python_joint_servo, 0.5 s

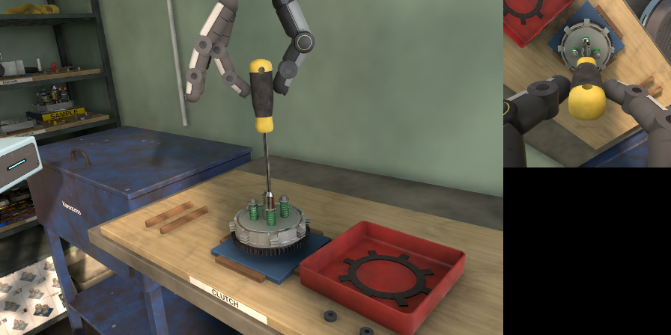R joints -13 21 -19 96 8 64 166, 701 -27 309, 0 0 -100, -100 -9 0, 30, tips 0 -28 176, 30 95 176, 0 25 178, -30 95 176. Torso joints 497. Camera 723 -590 371, -7 94 -32, 100 5 -7
arm.servo_j([-0.220, 0.363, -0.338, 1.684, 0.133, 1.119, 2.895])
arm.gripper.move(0.030)
arm.move_thumb(0.000, -0.028, 0.176)
arm.move_index(0.030, 0.095, 0.176)
arm.move_middle(0.000, 0.025, 0.178)
arm.move_ring(-0.030, 0.095, 0.176)
torso.move(0.497)

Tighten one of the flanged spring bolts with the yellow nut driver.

arm.servo_j([-0.221, 0.363, -0.338, 1.684, 0.133, 1.118, 2.892])
arm.gripper.move(0.041)
arm.move_thumb(0.000, -0.033, 0.176)
arm.move_index(0.030, 0.118, 0.163)
arm.move_middle(0.000, 0.030, 0.178)
arm.move_ring(-0.030, 0.120, 0.161)
